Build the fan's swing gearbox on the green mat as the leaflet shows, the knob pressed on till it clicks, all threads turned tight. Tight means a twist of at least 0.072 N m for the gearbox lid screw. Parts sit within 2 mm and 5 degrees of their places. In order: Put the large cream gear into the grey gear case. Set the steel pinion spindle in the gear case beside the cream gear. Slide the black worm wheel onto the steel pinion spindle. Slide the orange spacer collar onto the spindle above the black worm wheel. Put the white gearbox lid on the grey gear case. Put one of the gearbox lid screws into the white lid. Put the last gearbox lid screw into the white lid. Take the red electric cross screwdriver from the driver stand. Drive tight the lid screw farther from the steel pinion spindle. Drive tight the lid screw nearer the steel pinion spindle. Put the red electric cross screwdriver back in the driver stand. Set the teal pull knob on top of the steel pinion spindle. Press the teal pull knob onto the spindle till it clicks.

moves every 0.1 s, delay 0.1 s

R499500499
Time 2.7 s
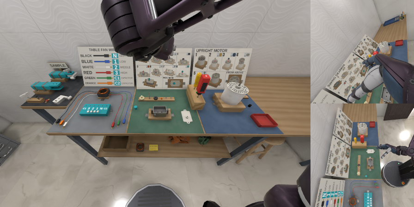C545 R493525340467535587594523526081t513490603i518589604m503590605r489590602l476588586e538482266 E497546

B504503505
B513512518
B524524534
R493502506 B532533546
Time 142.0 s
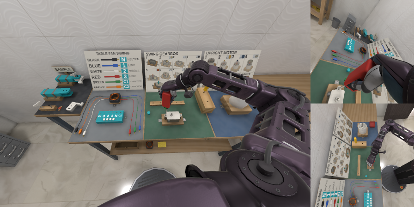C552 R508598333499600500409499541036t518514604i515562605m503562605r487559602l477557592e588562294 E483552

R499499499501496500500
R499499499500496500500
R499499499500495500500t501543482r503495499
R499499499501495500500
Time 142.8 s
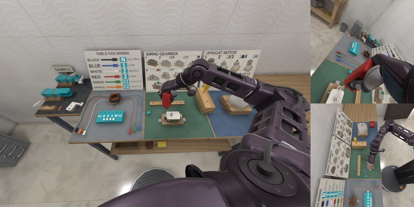C552 R508598333499600500404499527035t520514604i515562605m502561605r488557602l477557592e587563295 E483552

R499499499501495501500t495543481
R499499499500496500500
Rt495543482r504493498
hold
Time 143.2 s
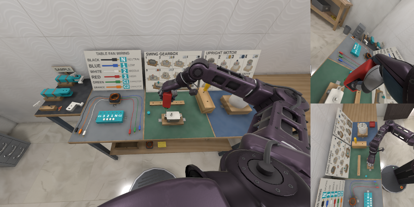C552 R508598333498600500402498520035t517514604i516562605m503562605r487558602l477557592e587563296 E483552

hold
R499497499
R499494499t496543482m500486495
R499488499
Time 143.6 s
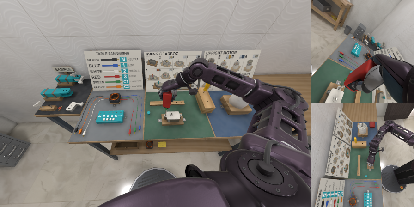C552 R508598333499600499402499520036t516514605i516561605m503562605r488559603l477557592e587563296 E483552

R499480500
R504474501501501500500
R510473503500504500500t499544481i500477492r504491497
R520480507500510500500
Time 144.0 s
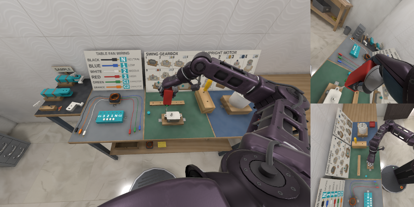C552 R509591333498600500402498521036t512513605i517561605m502562605r488561603l477557592e587561296 E483552

R528491510500516500500
R534498513500519500500t503543482r504491497
R536501514500520500500
R537502514500520499500
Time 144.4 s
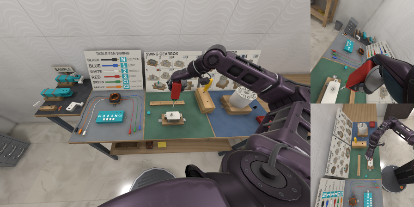C552 R519587338498600500408498539036t507513604i517561605m502563605r488563602l477557592e592557290 E483552

R537502514500520499500t506543483r504492498
R537502515500520499500
R537501515501520499500
R537501514500520499500t507543482r503492498
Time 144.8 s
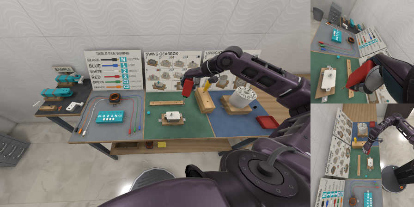C552 R535588344498600500423499564036t508513604i517561605m503563605r489563602l477557592e598553281 E483552

R537502514500520500500
R537502515500520500500
R537501515501520499500
R537501515501520499500
